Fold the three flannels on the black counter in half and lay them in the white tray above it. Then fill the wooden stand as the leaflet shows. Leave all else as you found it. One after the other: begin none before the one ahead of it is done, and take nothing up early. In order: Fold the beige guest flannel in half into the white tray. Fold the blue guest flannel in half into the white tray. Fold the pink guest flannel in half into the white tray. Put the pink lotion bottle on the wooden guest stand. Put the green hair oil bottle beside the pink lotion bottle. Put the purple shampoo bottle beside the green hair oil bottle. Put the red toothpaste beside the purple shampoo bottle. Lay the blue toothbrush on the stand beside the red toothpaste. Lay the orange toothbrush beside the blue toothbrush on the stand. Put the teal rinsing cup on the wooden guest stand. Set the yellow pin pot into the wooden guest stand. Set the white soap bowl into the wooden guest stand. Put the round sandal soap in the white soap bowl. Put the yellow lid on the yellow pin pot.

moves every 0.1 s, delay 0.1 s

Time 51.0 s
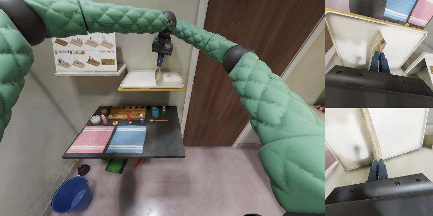C538 R494553469479598505402479500004e581531368 L495553423480596521402479499004e403498335 E491537

hold
hold
hold
hold
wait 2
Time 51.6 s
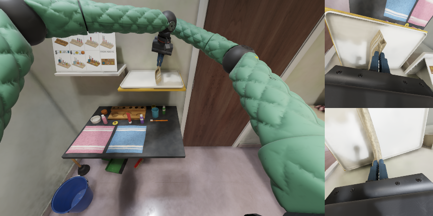C538 R494553469479598505402479500004e581531368 L495553423480596521402479499004e403498336 E491537

hold
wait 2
R499499498 L500499498499499500500
R500501498 L500501498498499501500
R502504498501499501500 L502504498496499501500
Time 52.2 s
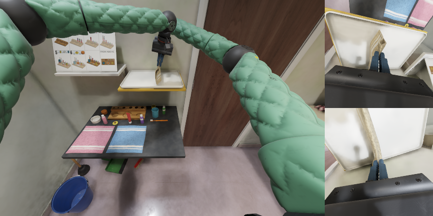C538 R494553469479598505402479500004e581531368 L495554423479596520402479499004e403498336 E491537

R504506498501499502500 L504506498494499502500
R506507499500500503500 L506507498492498502500
R507507499500500504500 L507508498492498503500
R509507498500500504500 L508508498494498504500
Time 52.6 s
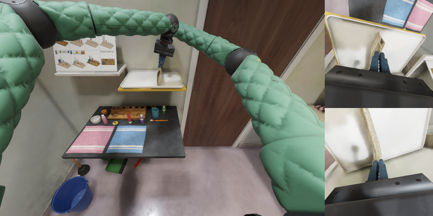C538 R497557469476597505403476499004e584533368 L497557423477597510403477499004e408500338 E491537

R510507498500500505500 L511507497497499505500
R512505498500500506500 L512505497499499506500e530507509
R513504498500500506500 L513505498499499506500e531507508
R515504498500500505500 L515504498500500505500e531508509
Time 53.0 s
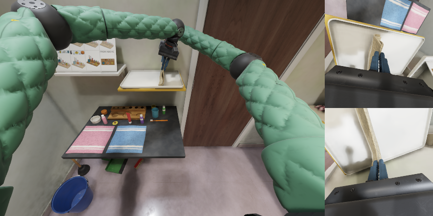C538 R502561469469595505405469499004e593539366 L503561423468595505405468499004e419502341 E491537

R515505498500500504500 L515505498500500504500e529511509
R515504499500500504500 L514505499500500504500e530511508
R514504499500500504500 L514505499500500504500
R513505499500500504500 L515505498501500504500
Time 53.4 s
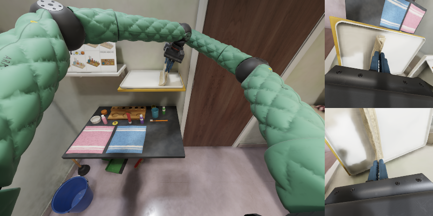C538 R508563469464593505407464499004e598542365 L508563423464593505407464499004e425502342 E491537

R514506498500500504500 L514506498501500504500
R513507498500500504500 L513507498500500504500
R513508498500500504500 L512509498500500504500
R512509499500500504500 L512510499500500504500
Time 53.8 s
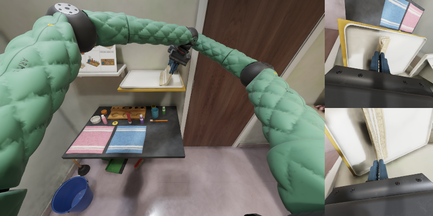C538 R514567469459591505409459500004e605546363 L514567423458591505409458499004e434504343 E491537

R512511499500500504500 L511510499500500504500
R511511499500500504500 L511511498500500504500
R510511498500500504500 L511512498500500503500
R509511498501500503500 L510512498500500503500e527516505
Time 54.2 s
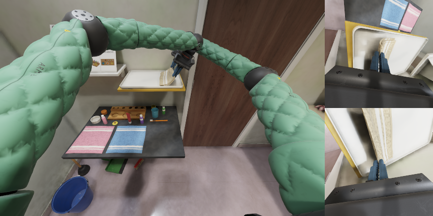C538 R519572469454588505411454500004e610551361 L519572423453588505412453499004e441507345 E491537

R509512498501500503500 L509512498500500503500e526516504
R508512498 L508512498e524518505
R508514499500500502500 L508514498500500501500e522520505
R507512499 L506513499
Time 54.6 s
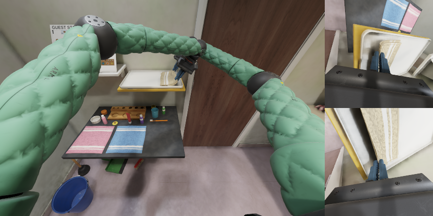C538 R524579469450587505413450499004e615556359 L524578423450587505413450499004e448510346 E491537

R505510499 L505511499
R503507498 L503507498
R501504498 L502504498
hold
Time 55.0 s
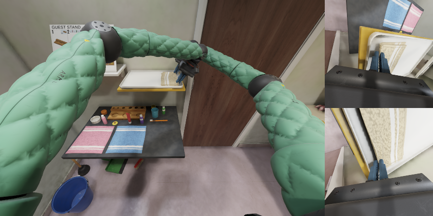C538 R526582469450586505414450499004e617558358 L526582423450587505413450500004e450513346 E491537

hold
R499500499
hold
R499499499500500499510 L499499498500500500510
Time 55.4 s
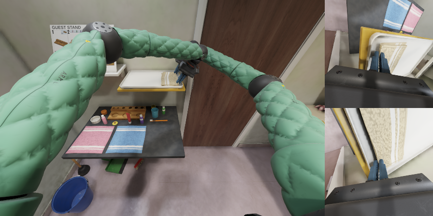C538 R526582469450586505414450499004e617558359 L526583423450587505413450499004e450513347 E491537

R498499498
R498498498500500500500
hold
hold
